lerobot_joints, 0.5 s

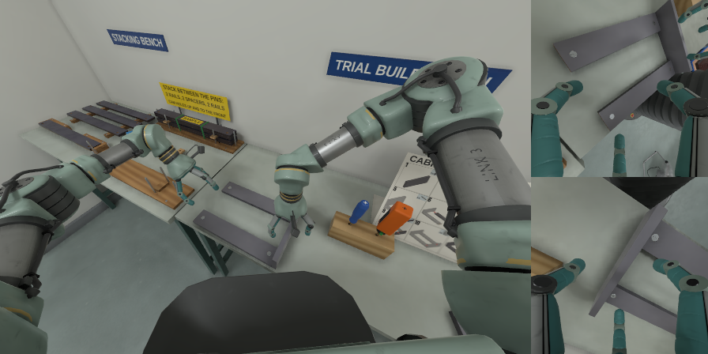R joints 109 19 -129 120 -107 67 -162, 398 -103 102, -1 -6 -100, 53 84 -6, 107, tips 0 -62 147, 53 31 148, -53 30 148. L joints 76 39 -81 68 -96 100 -123, 549 188 123, -21 -54 -82, -39 -72 58, 116, tips 0 67 146, 57 -33 147, -57 -33 147. Torso joints 443. Base. Camera 109 -5 621, 70 -5 -71, -7 -100 0
{"right_j1.pos": 109.1, "right_j2.pos": 18.8, "right_j3.pos": -129.1, "right_j4.pos": 119.7, "right_j5.pos": -106.5, "right_j6.pos": 66.6, "right_j7.pos": -162.2, "right_grip.pos": 75, "right_thumb_x.pos": 0.0, "right_thumb_y.pos": -62.3, "right_thumb_z.pos": 147.3, "right_index_x.pos": 53.0, "right_index_y.pos": 30.7, "right_index_z.pos": 147.6, "right_middle_x.pos": -53.2, "right_middle_y.pos": 30.4, "right_middle_z.pos": 147.5, "left_j1.pos": 76.3, "left_j2.pos": 38.7, "left_j3.pos": -80.7, "left_j4.pos": 68.2, "left_j5.pos": -95.5, "left_j6.pos": 99.6, "left_j7.pos": -122.7, "left_grip.pos": 81, "left_thumb_x.pos": 0.0, "left_thumb_y.pos": 66.5, "left_thumb_z.pos": 146.4, "left_index_x.pos": 56.8, "left_index_y.pos": -32.6, "left_index_z.pos": 146.7, "left_middle_x.pos": -56.7, "left_middle_y.pos": -32.6, "left_middle_z.pos": 146.7, "t1.pos": 443.2, "forward.pos": 0.0, "left.pos": 0.0, "turn_left.pos": 0.0}

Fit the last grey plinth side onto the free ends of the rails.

{"right_j1.pos": 113.1, "right_j2.pos": 14.0, "right_j3.pos": -129.6, "right_j4.pos": 131.3, "right_j5.pos": -114.9, "right_j6.pos": 74.0, "right_j7.pos": -140.5, "right_grip.pos": 84, "right_thumb_x.pos": 0.0, "right_thumb_y.pos": -68.1, "right_thumb_z.pos": 147.0, "right_index_x.pos": 58.5, "right_index_y.pos": 33.7, "right_index_z.pos": 146.8, "right_middle_x.pos": -59.3, "right_middle_y.pos": 33.6, "right_middle_z.pos": 147.1, "left_j1.pos": 77.8, "left_j2.pos": 53.4, "left_j3.pos": -71.7, "left_j4.pos": 91.3, "left_j5.pos": -88.9, "left_j6.pos": 97.7, "left_j7.pos": -98.0, "left_grip.pos": 57, "left_thumb_x.pos": 0.0, "left_thumb_y.pos": 53.5, "left_thumb_z.pos": 146.5, "left_index_x.pos": 38.2, "left_index_y.pos": -21.8, "left_index_z.pos": 146.8, "left_middle_x.pos": -38.2, "left_middle_y.pos": -21.6, "left_middle_z.pos": 146.8, "t1.pos": 443.2, "forward.pos": -0.1, "left.pos": -0.1, "turn_left.pos": 0.0}
